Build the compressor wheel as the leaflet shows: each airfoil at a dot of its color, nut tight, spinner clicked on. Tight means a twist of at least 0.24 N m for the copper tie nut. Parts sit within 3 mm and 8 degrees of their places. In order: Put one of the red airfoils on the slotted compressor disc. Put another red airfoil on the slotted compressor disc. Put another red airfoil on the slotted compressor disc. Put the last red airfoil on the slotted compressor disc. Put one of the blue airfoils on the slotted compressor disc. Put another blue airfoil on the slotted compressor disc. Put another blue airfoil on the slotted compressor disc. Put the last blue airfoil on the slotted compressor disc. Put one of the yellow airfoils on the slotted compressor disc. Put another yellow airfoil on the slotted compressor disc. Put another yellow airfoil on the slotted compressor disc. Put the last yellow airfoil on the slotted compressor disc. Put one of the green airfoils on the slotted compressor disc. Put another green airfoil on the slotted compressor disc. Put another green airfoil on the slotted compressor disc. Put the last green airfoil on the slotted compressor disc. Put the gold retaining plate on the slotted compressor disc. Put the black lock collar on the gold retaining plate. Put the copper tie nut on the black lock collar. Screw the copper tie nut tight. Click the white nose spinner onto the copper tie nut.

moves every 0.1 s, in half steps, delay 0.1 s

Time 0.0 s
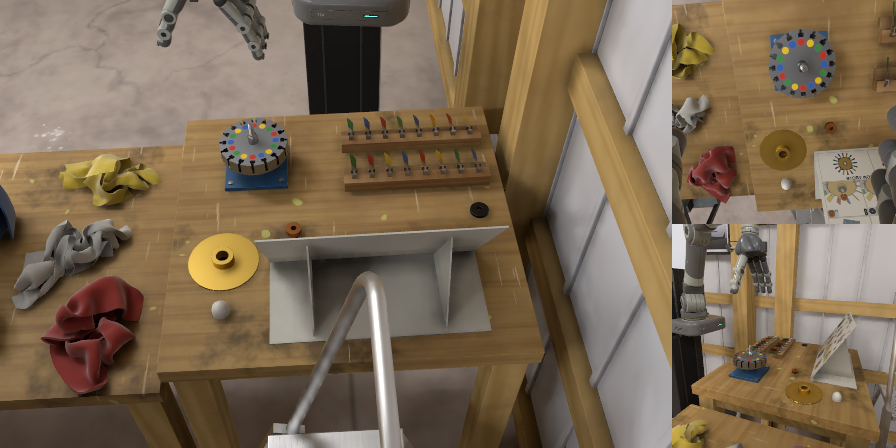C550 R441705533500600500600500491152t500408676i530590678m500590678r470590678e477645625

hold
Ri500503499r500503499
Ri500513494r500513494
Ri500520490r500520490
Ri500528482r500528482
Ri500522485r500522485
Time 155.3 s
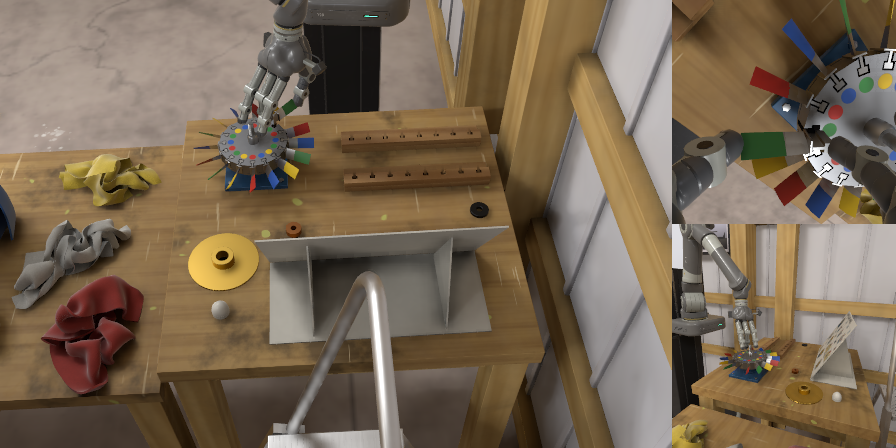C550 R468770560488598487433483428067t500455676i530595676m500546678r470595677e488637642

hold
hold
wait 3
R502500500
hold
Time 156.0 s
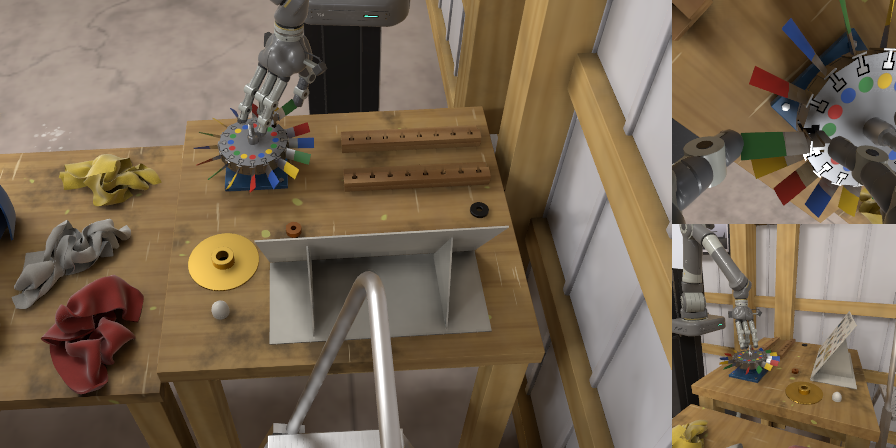C550 R468770560487598488433482428068t500455676i530595676m500546678r470595677e488637642

hold
hold
R500510500498500500500
R500518500
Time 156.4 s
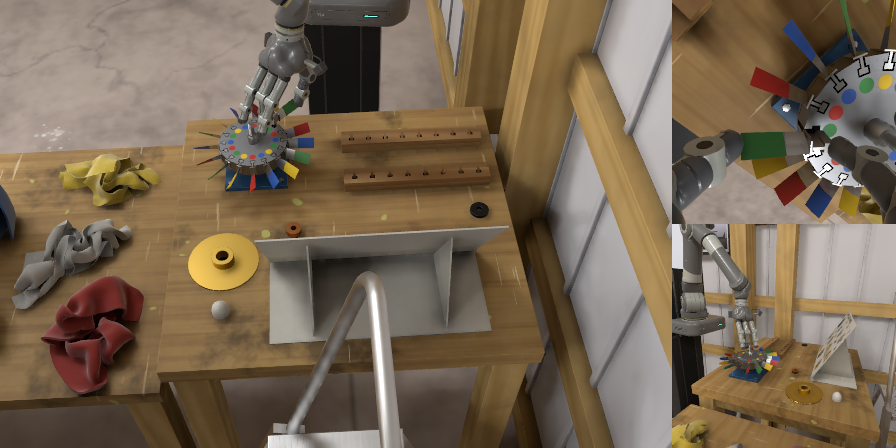C550 R468772560487598487433482428068t500455676i530595676m500546678r470595677e488637642

R500522500498500502500
R500520500
R502512500
hold
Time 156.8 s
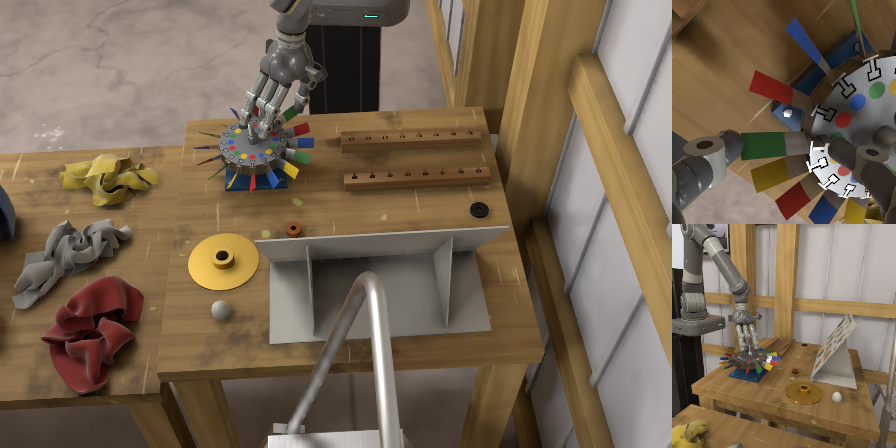C550 R468775559486598486433481429068t500455676i530595676m500546678r470595677e487638639

hold
hold
Rt500506499m500490499
Rt500499500m500499500
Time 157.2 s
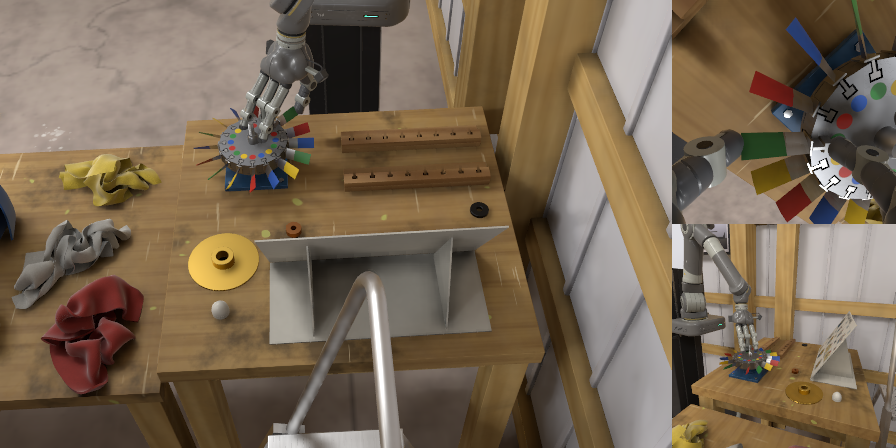C550 R468775559486598486433481429068t500455676i530595676m500547678r470595677e487638639

Rt500498500m500501500
Rt500497501m500502500
Rt500496501m500503500
Rt500490501i500508496m500509500r500509496
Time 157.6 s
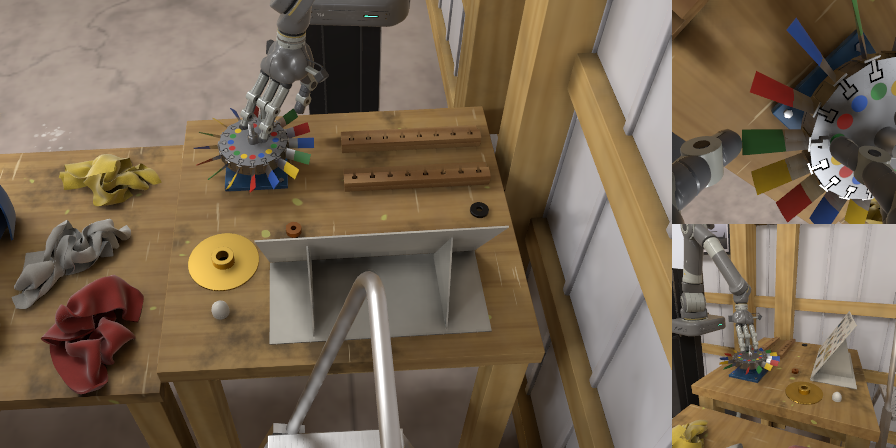C550 R468775559486598486433481428073t500452676i530595676m500549678r470595677e487638639

Rt500487500i500517491m500512500r500517491
Rt500488500i500519489r500517490
Rt500493499i500516489m500505500r500514491
Rt500496499i500513490r500512491
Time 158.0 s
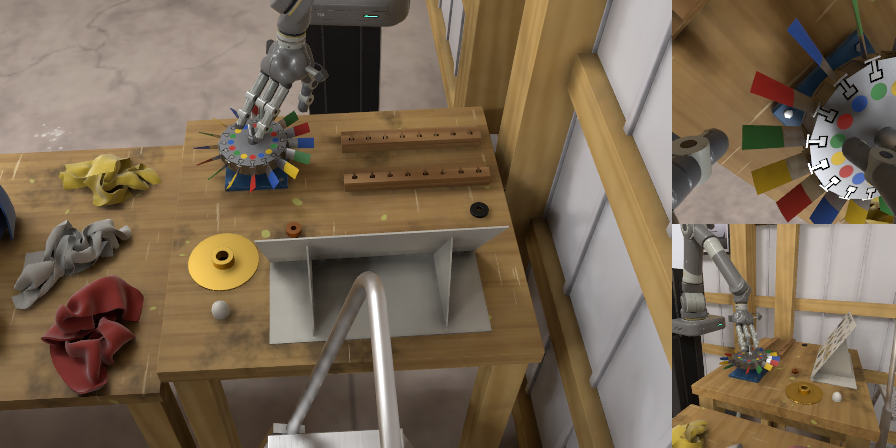C550 R468775559486598486433481428096t500440677i530613666m500560678r470612667e487638639

Ri500511492r500511491
Rr500508493
Rt500499500i500503497r500506495
R500496500i500501499
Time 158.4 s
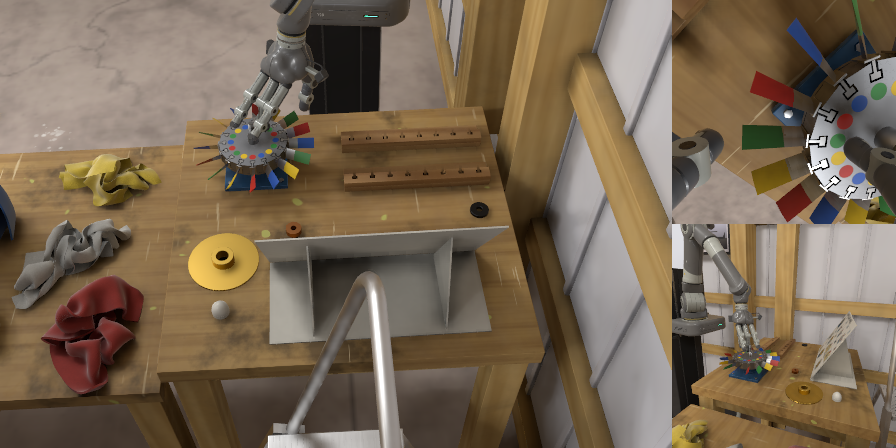C550 R468775559486598486433481428098t500438676i530623658m500560678r470623658e487638639

R500486500i500502498e494486500
R500470500i500505496e494470500
R498458502e498460500
R500450502i500502498e503456506
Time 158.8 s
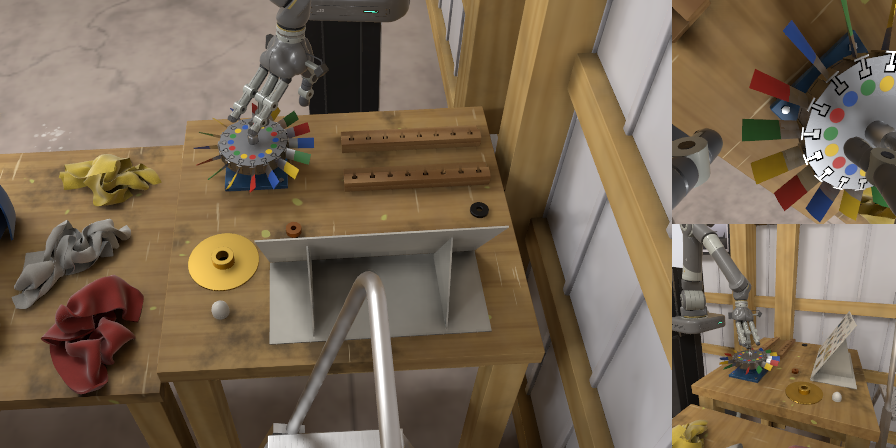C550 R468768560486598486433481428099t500437676i530625657m500560678r470625657e486633640

R500450500e504456504
R500454500e502458500
R500458500e500458500
R500458500e498460500
